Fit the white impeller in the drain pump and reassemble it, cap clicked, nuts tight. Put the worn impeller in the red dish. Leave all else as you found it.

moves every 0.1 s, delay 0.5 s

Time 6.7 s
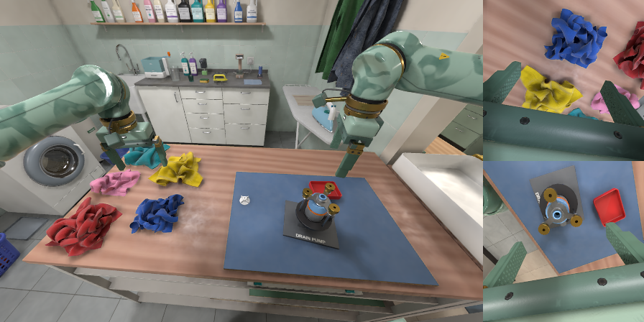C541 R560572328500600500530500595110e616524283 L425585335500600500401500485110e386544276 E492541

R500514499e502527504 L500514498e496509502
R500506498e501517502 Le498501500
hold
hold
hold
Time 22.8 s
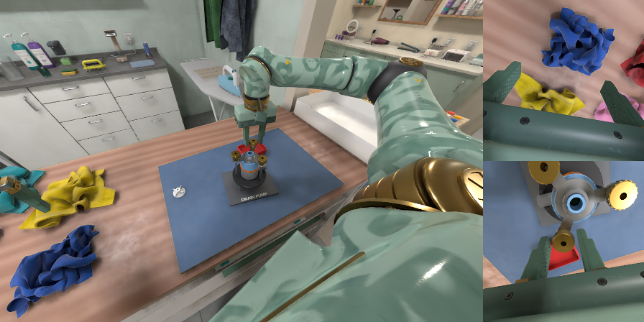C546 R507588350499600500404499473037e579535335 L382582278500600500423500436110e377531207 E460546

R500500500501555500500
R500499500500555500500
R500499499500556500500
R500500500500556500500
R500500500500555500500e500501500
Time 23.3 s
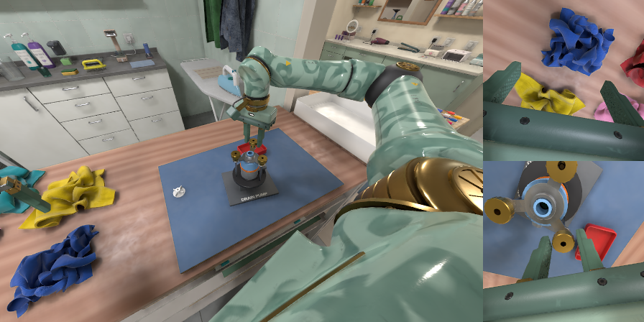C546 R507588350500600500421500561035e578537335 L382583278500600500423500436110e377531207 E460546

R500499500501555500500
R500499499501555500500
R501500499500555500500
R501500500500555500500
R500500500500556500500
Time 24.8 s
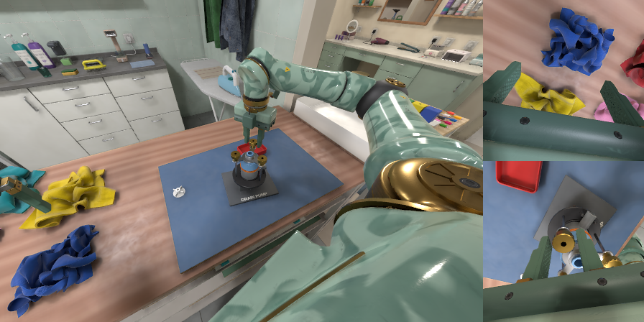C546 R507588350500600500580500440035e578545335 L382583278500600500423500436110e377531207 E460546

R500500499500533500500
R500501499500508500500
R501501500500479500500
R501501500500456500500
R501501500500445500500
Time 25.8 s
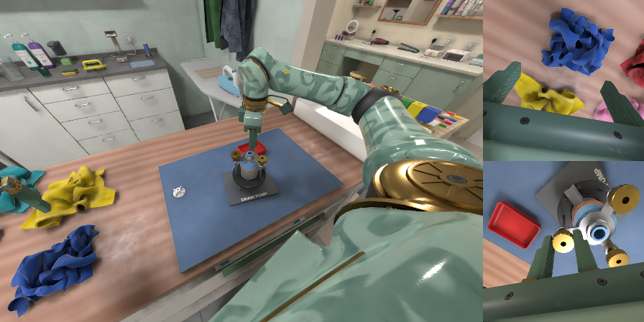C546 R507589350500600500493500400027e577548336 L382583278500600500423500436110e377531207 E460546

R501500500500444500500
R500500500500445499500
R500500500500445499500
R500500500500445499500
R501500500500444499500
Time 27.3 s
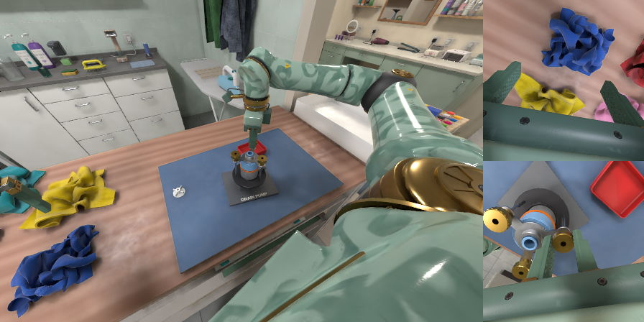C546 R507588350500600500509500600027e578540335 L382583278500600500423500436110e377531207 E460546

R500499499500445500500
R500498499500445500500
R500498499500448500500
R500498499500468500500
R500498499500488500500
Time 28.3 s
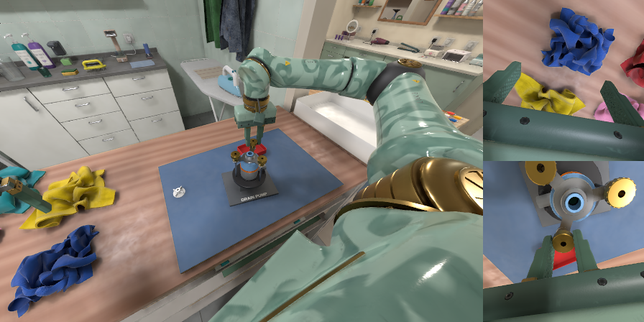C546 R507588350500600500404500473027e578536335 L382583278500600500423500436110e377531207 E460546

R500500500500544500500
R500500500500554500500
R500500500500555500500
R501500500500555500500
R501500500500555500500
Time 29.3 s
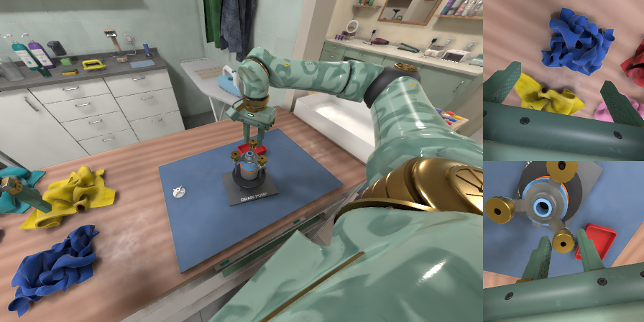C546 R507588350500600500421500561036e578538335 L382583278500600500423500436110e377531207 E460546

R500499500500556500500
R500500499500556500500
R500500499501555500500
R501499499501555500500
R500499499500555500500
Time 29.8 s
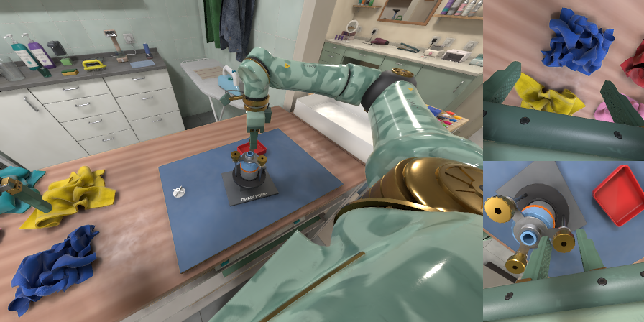C546 R507588350500600500513500599036e578540335 L382583278500600500423500436110e377531207 E460546

R500500500500555500500
R500500500500556500500
R501500500501555500500
R501500500501555500500
R500500499500555500500
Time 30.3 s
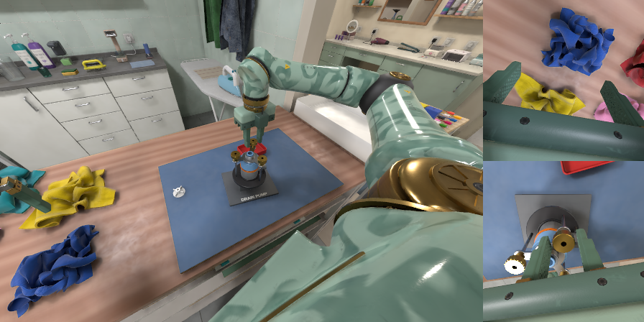C546 R507588350500600500592500539036e578542335 L382583278500600500423500436110e377531207 E460546

R500500499500555500500
R500499500500555500500
R500499500500556500500
R500500500500556500500e500503500
R500500499501551500465
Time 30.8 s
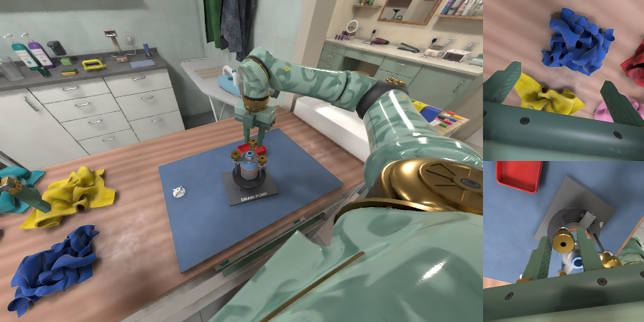C546 R507588350500600500580500441036e577545335 L382583278500600500423500436110e377531207 E460546

R500500499501532500500
R500500499500508501500
R501501500500479500500
R501501500500456500500
R501500500499446500500
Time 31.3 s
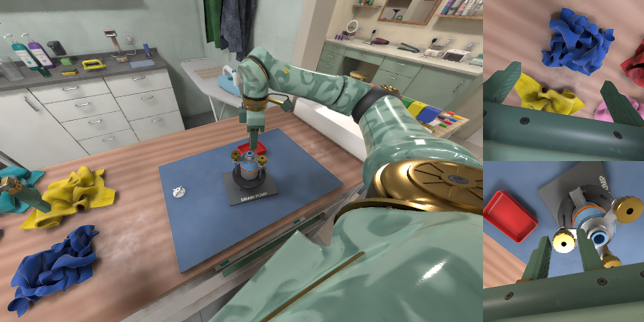C546 R507588350500600499490500401036e577548336 L382583278500600500423500436110e377531207 E460546

R501500500500444500500
R500500500500444500500
R501500500500444499500
R501500500500444500500
R501500500500444499500
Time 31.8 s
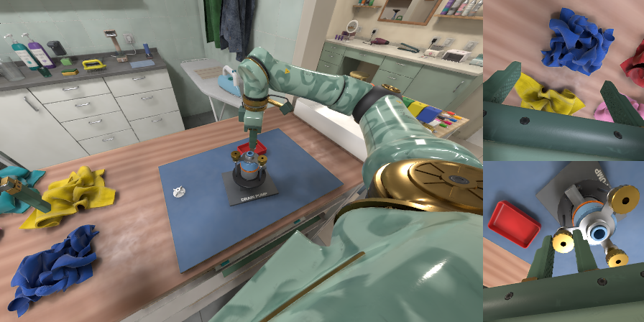C546 R507588350500600500494500400026e577548336 L382583278500600500423500436110e377531207 E460546

R501500500500444499500
R500500500500445499500
R500500500500445499500
R500500500500445499500
R500500500500445499500
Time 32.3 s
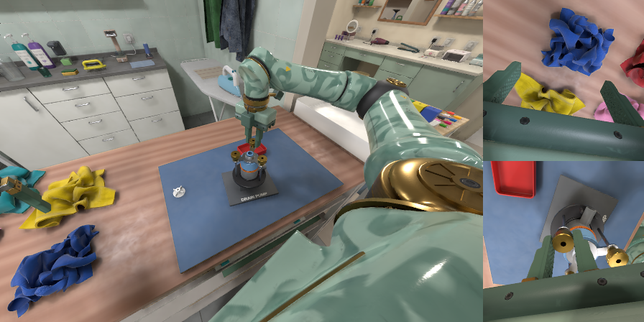C546 R507588350499600500583501444026e578545335 L382583278500600500423500436110e377531207 E460546

R500500500500445499500
R500500500500444499500
R500500500500444499500
R500500500501445499500
R500500500501445499500
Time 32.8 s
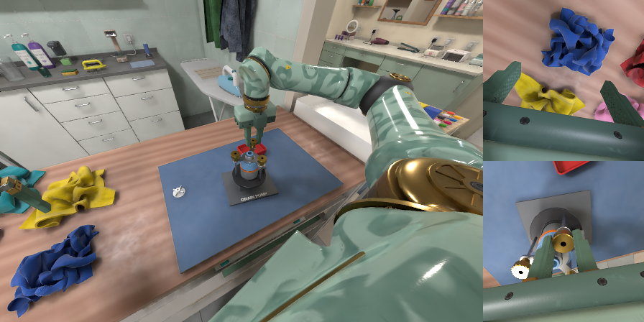C546 R507588350499600500590501544026e578542335 L382583278500600500423500436110e377531207 E460546

R500500500501444500500
R500500500501444500500
R500500500500445500500
R500499499500445500500e499492500
R500499499501444500500
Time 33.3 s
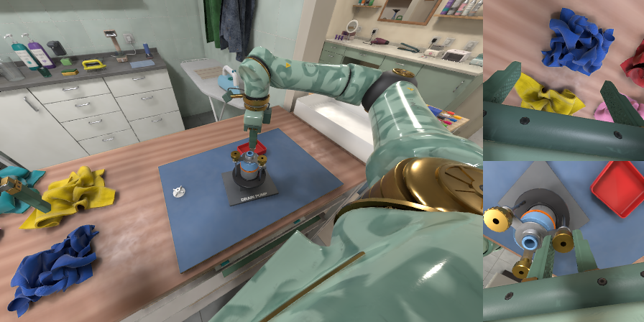C546 R507588350499600499509501600026e578540335 L382583278500600500423500436110e377531207 E460546

R500498499500444500500
R500498499500445500500
R500498499500449500500
R500498499500468500500
R500498499500488500500
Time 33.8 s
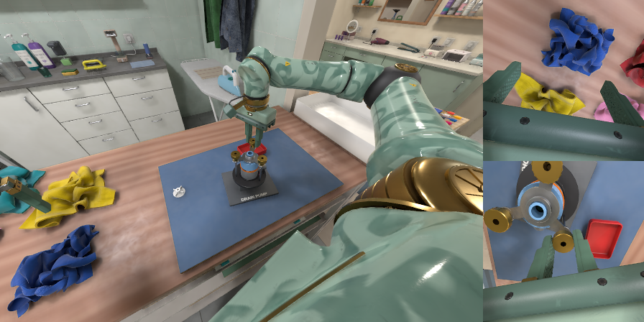C546 R507588350500600500419500558026e578537335 L382583278500600500423500436110e377531207 E460546

hold
hold
R500498499500501500510
R500499499500504500509
R501500499500523500500
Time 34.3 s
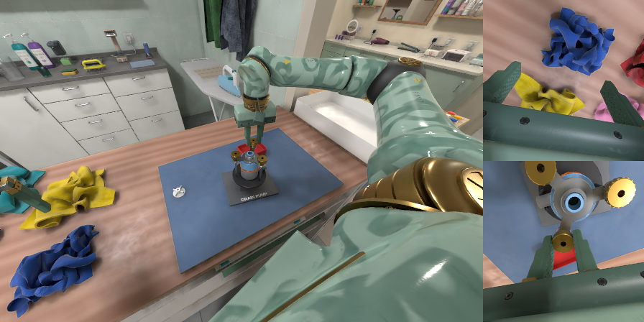C546 R507588350500600500404500473026e578535335 L382583278500600500423500436110e377531207 E460546

R501500500500544500500
R500500500500554500500
R500500500501555500500
R501500499501555500500
R501499500500556501500
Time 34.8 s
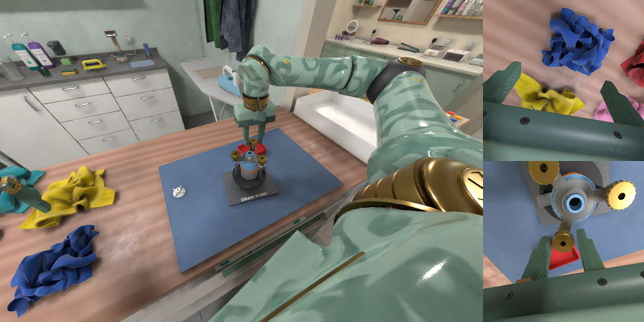C546 R507588350500600500404500473035e578535335 L382583278500600500423500436110e377531207 E460546

R500499500500556501500
R500500499500555500500e500500500
R500500499500555500500
R500500500500555500500
R500500500500555500500
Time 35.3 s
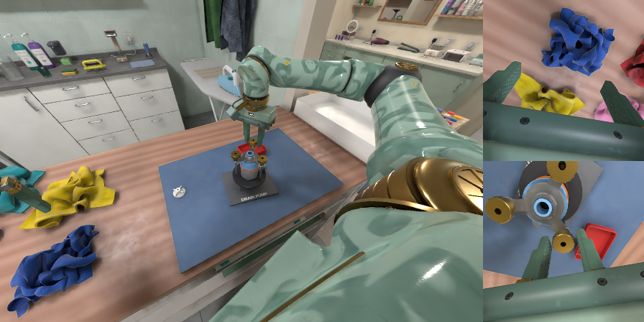C546 R507588350500600500421500561035e578537335 L382583278500600500423500436110e377531207 E460546

R500500500501555500500
R501500499501556500500
R501499499500556500500
R500499499500555500500
R500500500500555500500
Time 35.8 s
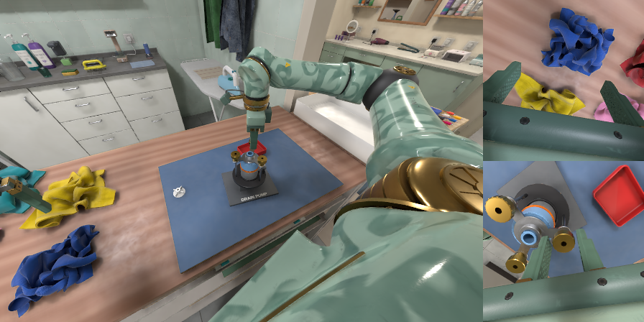C546 R507588350500600500513501599035e578539335 L382583278500600500423500436110e377531207 E460546

R500500500500555500500
R500499500500555500500
R500499499501555500500
R501500499500555500500
R501500500500555500500
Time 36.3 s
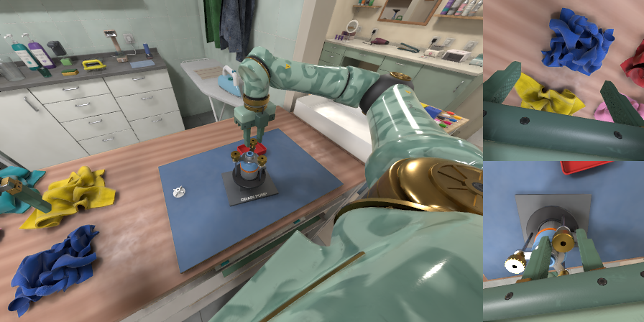C546 R507588350500600500592500539035e578542335 L382583278500600500423500436110e377531207 E460546

R500500500500556500500
R500500499500556500500
R500500499500555500500e500503500
R500500500500555500500
R500499500500551500465
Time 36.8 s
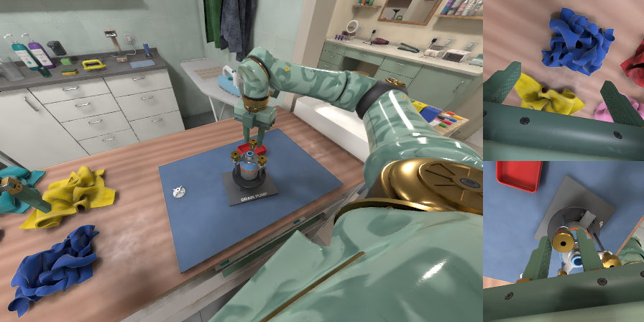C546 R507588350500600500581500441035e577545335 L382583278500600500423500436110e377531207 E460546

R500500499500532500500
R500500500501508500500
R500500500500479500500
R500500500500456500500
R500500500500446500500
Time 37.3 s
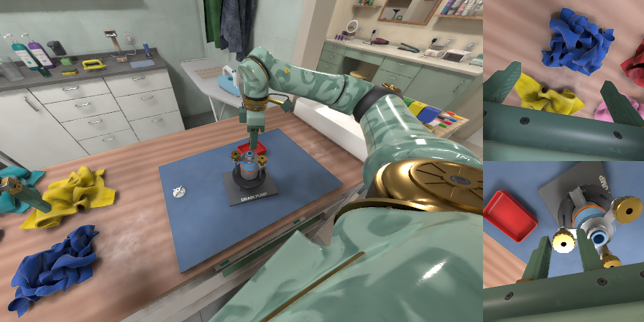C546 R507588350500600500489500401035e577548336 L382583278500600500423500436110e377531207 E460546

R500500500500444500500
R500500500500444500500
R500500500500444500500
R500500500500445500500
R500500500500445500500
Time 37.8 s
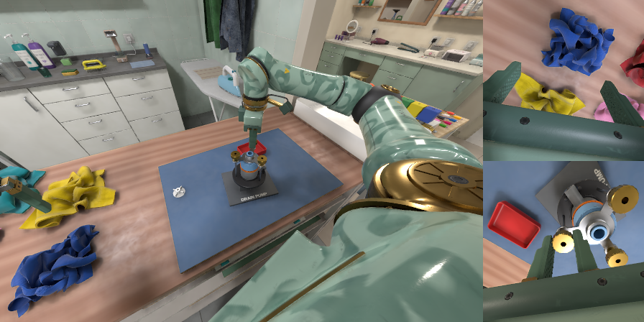C546 R507588350500600500493500400026e577548336 L382583278500600500423500436110e377531207 E460546

R500500500500445500500
R500500500500445500500
R500500500500445500500
R500500500500445499500
R500500500500445499500
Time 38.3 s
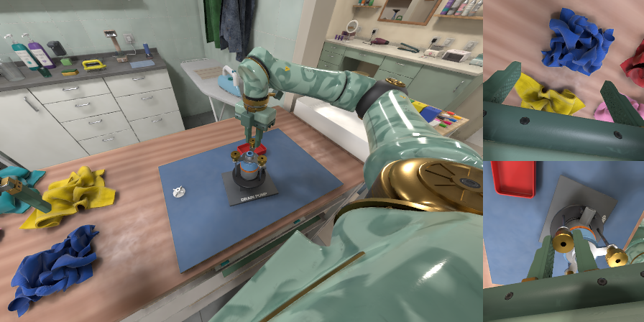C546 R507588350500600500583500445026e577545336 L382583278500600500423500436110e377531207 E460546

R500500500500444499500
R500500500500445499500
R500500500500445499500
R500500500500445499500
R500500500500444499500
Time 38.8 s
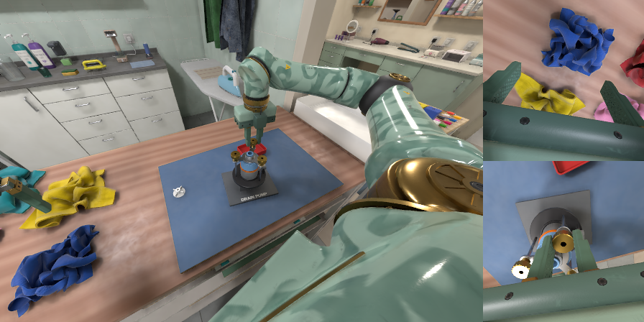C546 R507588350499600500590501543026e578542335 L382583278500600500423500436110e377531207 E460546

R500500500500444500500
R500500500500444500500
R500500500500445500500
R500499500500445500500e499491500
R500499500500444500500
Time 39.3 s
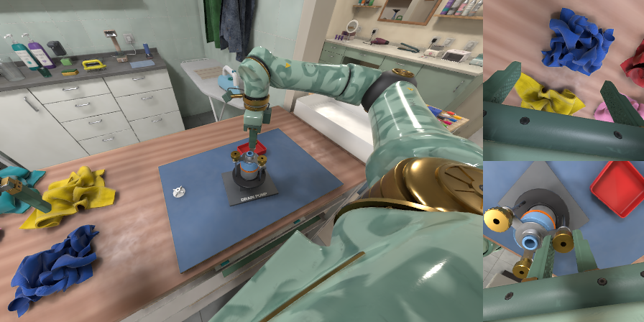C546 R507588350499600500509500600026e578540335 L382583278500600500423500436110e377531207 E460546

R500498499500445500500
R500498499500445500500
R500498499500449500500
R500498499500467500500
R500498500500488500500
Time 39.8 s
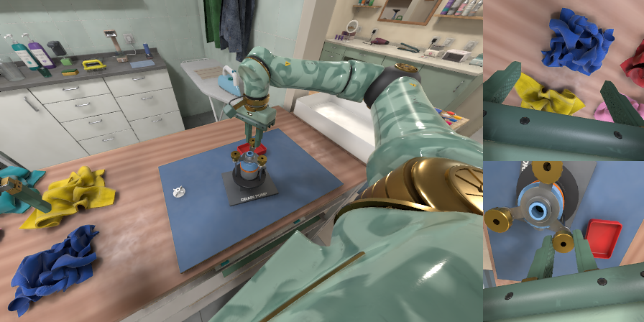C546 R507588350500600500418500558026e578537335 L382583278500600500423500436110e377531207 E460546

hold
hold
R500498499500500500510
R500499499500504500509
R501500499500523500500
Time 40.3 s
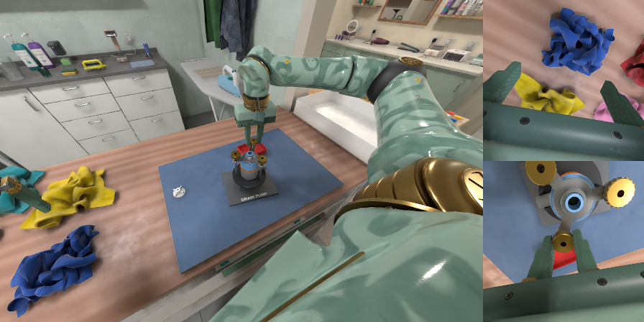C546 R507588350500600500404500473026e578535335 L382583278500600500423500436110e377531207 E460546

R501500500500544500500
R500500500500554500500
R500500500500555500500
R500500499501555500500
R501500499501556500500
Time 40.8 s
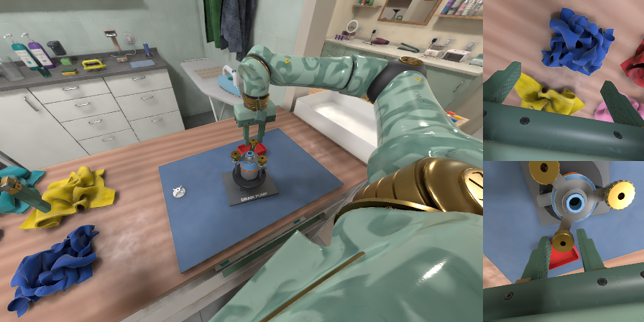C546 R507587350500600500404500473036e578535335 L382583278500600500423500436110e377531207 E460546

R501500500500556500500
R500499500500556500500
R500499500500555500500
R500500499500555500500
R500500499501556500500e501502500
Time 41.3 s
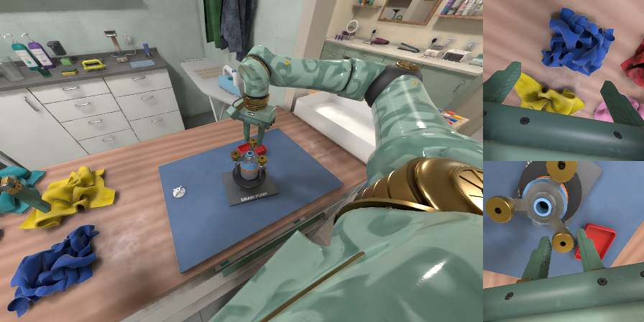C546 R507588350500600500421500561035e578537335 L382583278500600500423500436110e377531207 E460546

R500500499501555500500
R500499500500555500500
R501499500500555500500
R501500500501556500500
R500500499501555500500
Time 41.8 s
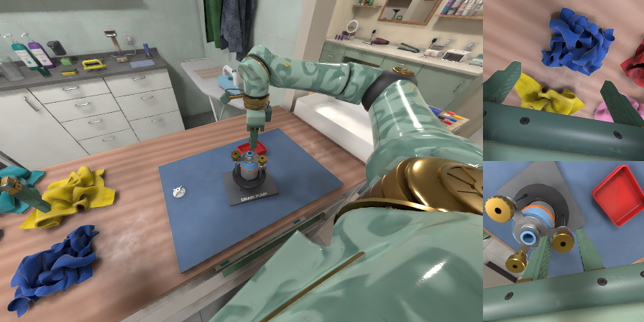C546 R507588350500600499513501599035e578540335 L382583278500600500423500436110e377531207 E460546

R500500499500556500500
R500500500500555501500
R500500500500555500500
R501499499500555500500
R500499499500555500500
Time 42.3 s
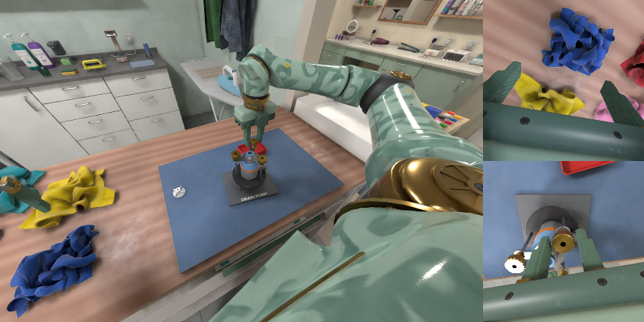C546 R507587350500600500592500539035e578542335 L382582278500600500423500436110e377531207 E460546

R500500500500555500500e500502500
R500500500500555500500
R501499499500556500500
R501500499500556500500
R500500500501552500465
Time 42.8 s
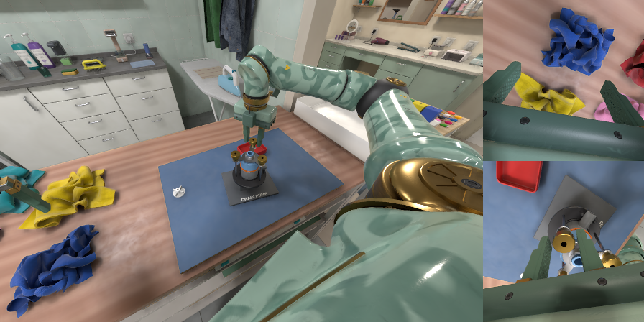C546 R507588350500600500580500441035e577545335 L382583278500600500423500436110e377531207 E460546

R500500500500532500500
R500500500500507500500
R500501500500478500500
R500500500500456500500
R500500500500446500500
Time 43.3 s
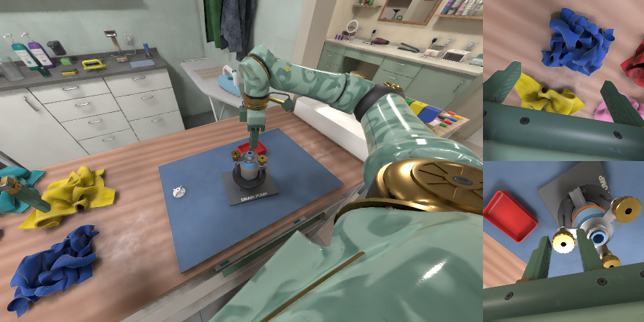C546 R507588350500600500489500401035e577547335 L382583278500600500423500436110e377531207 E460546

R500500500500444500500
R500500500500445500500
R500500500500445500500
R500500499500444499500
R500500499500444499500
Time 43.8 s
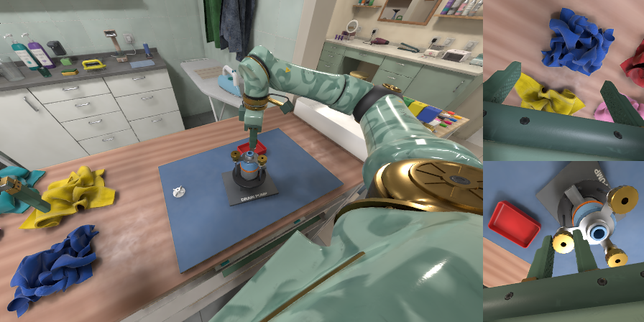C546 R507588350500600500494500400026e577547336 L382583278500600500423500436110e377531207 E460546

R500500499500445500500
R500500499500445500500
R500500499500445499500
R500500499500445499500
R500500499500444499500
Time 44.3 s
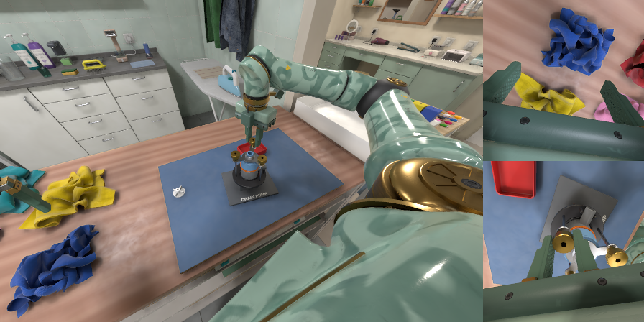C546 R507588350500600500583500444026e578544335 L382583278500600500423500436110e377531207 E460546

R501500499500444499500
R501500499500445499500
R501500499500445499500
R501500500500445499500
R500500500500445499500e500491500
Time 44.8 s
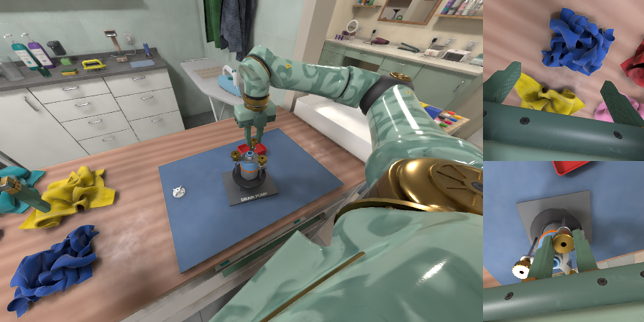C546 R507588350499600500590501543026e578542335 L382583278500600500423500436110e377531207 E460546

R500500500500444499500
R501500500500444499500
R501500499500444500500
R501499499500445500500
R501499500500445500500
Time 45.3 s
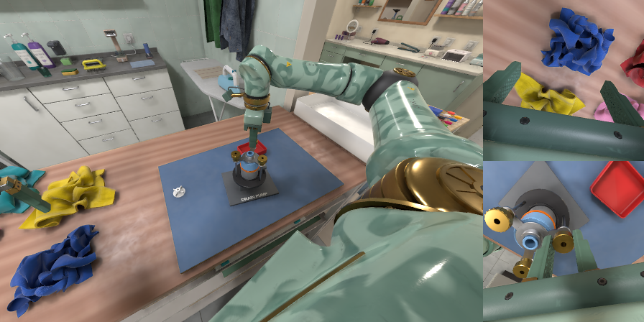C546 R507587350499600500509500600026e578540335 L382583278500600500423500436110e377531207 E460546

R500498500500445500500
R500498500500445500500
R500498500500448500500
R500499500500468500500
R500499500500489500500
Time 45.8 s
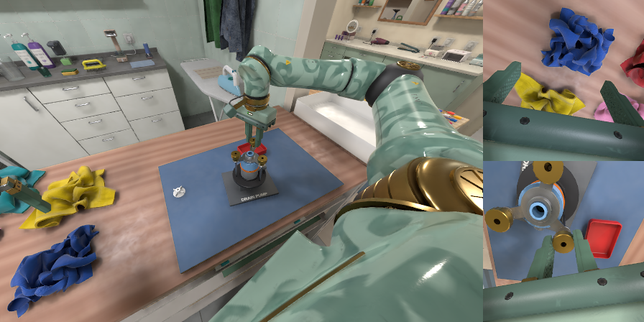C546 R507588350500600500418500558026e578537335 L382583278500600500423500436110e377531207 E460546

R500499500500498500500
hold
hold
R500498500
hold
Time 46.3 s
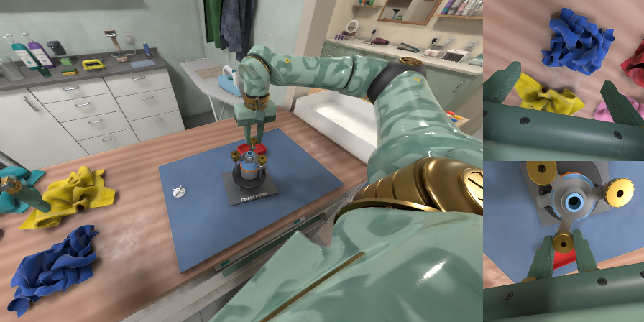C546 R507587350500600500404500473026e578535335 L382583278500600500423500436110e377531207 E460546

R501498499
hold
hold
hold
R500490500
R499480500500503500500
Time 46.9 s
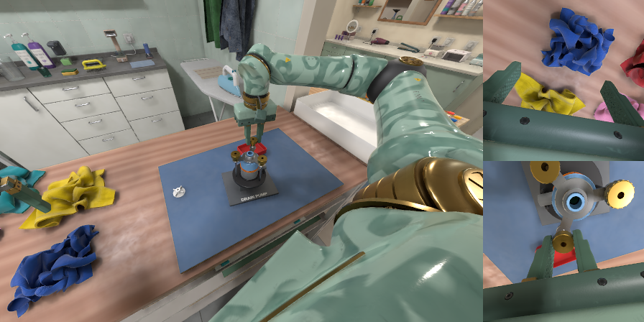C546 R507587350500600500404500471026e578535335 L382583278500600500423500436110e377531207 E460546

R495470501500517500500
R490465504500533500500
R479472510500543500500
R469485515501547500500
R464502517501549500500
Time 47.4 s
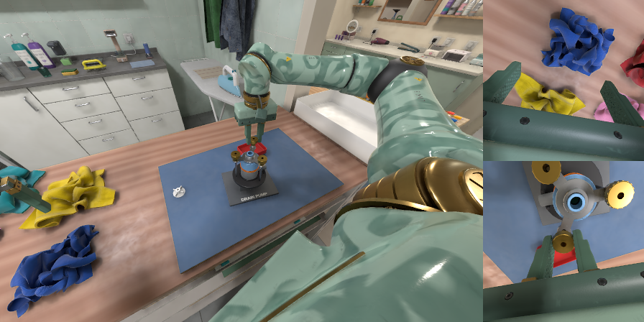C546 R507585350500600500404500471026e578534335 L382583278500600500423500436110e377531207 E460546

R464517516501551500500
R469528514501552500500
R474535512501552501500
R479540509501551501500
R484543507501552501500
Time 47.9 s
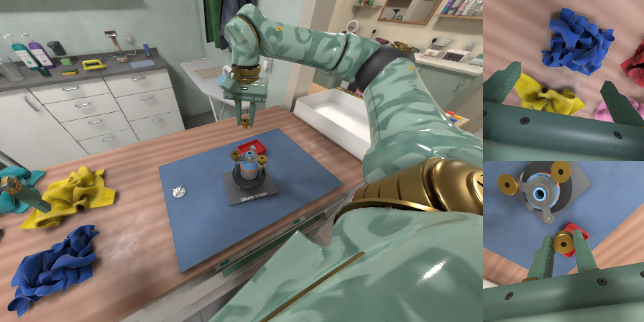C546 R498571354500600500405500531026e568529338 L382583278500600500423500436110e377531207 E460546

R488544506501552501500
R491546505501550501500
R493549503501540500500
R495550502501528500500
R498546501501514500500
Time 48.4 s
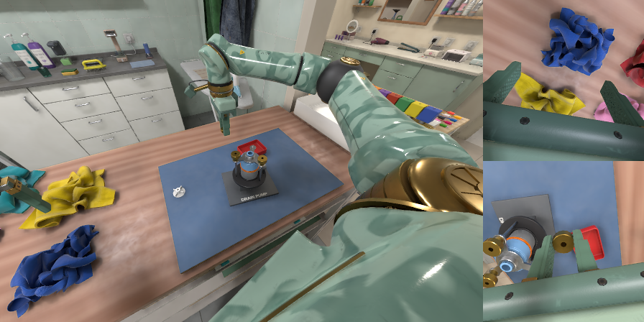C546 R483586361500600499472501596026e552538342 L382583278500600500423500436110e377531207 E460546

R500540500501504501500
R500529499
R501518500
R501508500500500500500
hold
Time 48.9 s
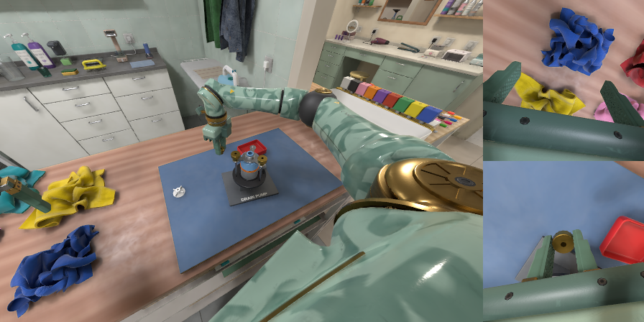C546 R477612364500600499549500587026e546554341 L382583278500600500423500436110e377531207 E460546

hold
R500501499
R500500499500500500511
hold
hold
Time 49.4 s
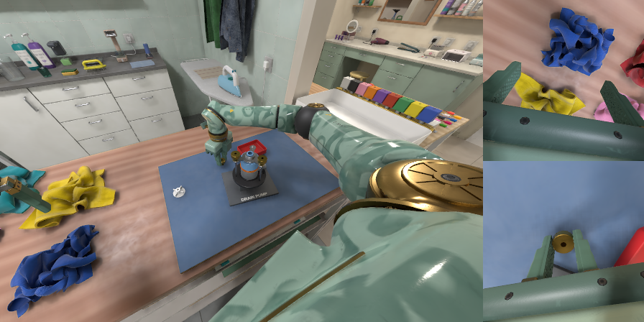C546 R477625364500600500553500585026e545561340 L382583278500600500423500436110e377531207 E460546

hold
R501497500
R501490500
R500481499500503500500
R501472499500518500500
R501465499500534500500
R501461498500544500500
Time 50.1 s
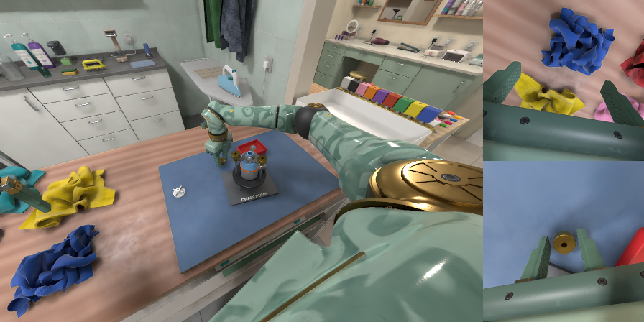C546 R477625364500600500553500585037e545561340 L382583278500600500423500436110e377531207 E460546

R502459496500548500500
R503459494500550500500
R505460492500550500500
R507461490500550500500
R508461487500550500500
